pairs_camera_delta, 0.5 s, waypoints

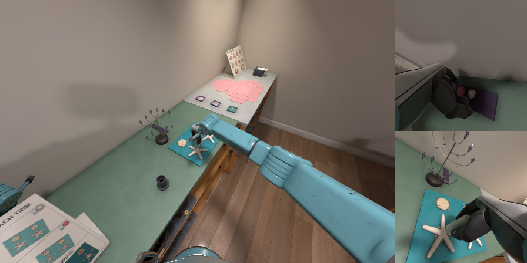R -4 48 728, 0 72 70, -39 -64 66, 21, tips 15 27 125, 21 64 126, 4 62 124. L -708 348 524, 0 72 70, 96 -20 21, 17, tips 17 -24 107, 17 -70 108, 7 -43 74. Base. Head 0 44. Camera 646, 0 -72 -70

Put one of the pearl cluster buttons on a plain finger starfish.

R: position x=+0 y=+0 z=+0 grip=-15 thumb thumb_x=+1 thumb_y=+8 thumb_z=-2 index index_x=-1 index_y=-6 index_z=-2 middle middle_x=+0 middle_y=-1 middle_z=+0 | L: position x=+2 y=+18 z=+28 grip=+1 thumb thumb_x=+0 thumb_y=+0 thumb_z=+0 index index_x=+0 index_y=+1 index_z=+0 middle middle_x=+0 middle_y=+0 middle_z=+0 | base forward=+0 left=+0 turn_left=+0.0 | head pan=-0.2 tilt=+0.0
